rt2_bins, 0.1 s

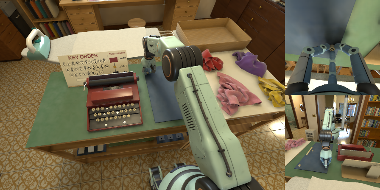R 681 76 845, 12 1 -99, 32 95 5, 15, tips 0 -17 146, 13 7 147, -13 8 147. Base. Head -8 56. Camera 43 200 1515, 55 -8 -83, -14 -99 0

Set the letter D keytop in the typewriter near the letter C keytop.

0 128 128 130 127 134 128 214 128 128 128 128 128 128 128 128 128 128 128 128 128 128
